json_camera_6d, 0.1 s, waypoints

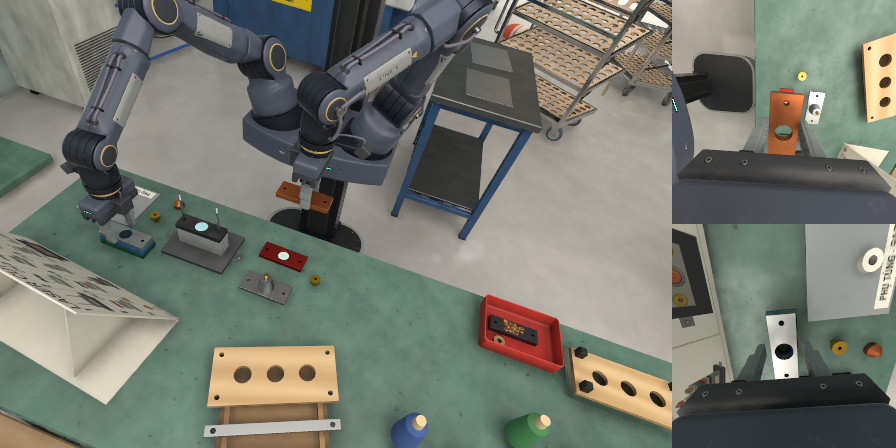R -499 10 881, -16 67 73, 32 -66 68, 52. L -55 -59 794, -15 67 73, -30 67 -68, 42. Base. Camera 1576, 16 -67 -73
{"right": {"position": [-0.499, 0.010, 0.881], "rotation": [-0.935, -0.337, 0.109, 0.318, -0.664, 0.677], "gripper": 0.052}, "left": {"position": [-0.055, -0.059, 0.794], "rotation": [0.941, 0.323, -0.104, -0.304, 0.667, -0.680], "gripper": 0.042}, "base": [0.000, 0.000, 0.000]}

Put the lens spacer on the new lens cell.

{"right": {"position": [-0.501, 0.020, 0.891], "rotation": [-0.935, -0.337, 0.109, 0.318, -0.662, 0.679], "gripper": 0.052}, "left": {"position": [-0.055, -0.060, 0.793], "rotation": [0.941, 0.324, -0.102, -0.304, 0.667, -0.680], "gripper": 0.032}, "base": [0.001, 0.001, 0.000]}
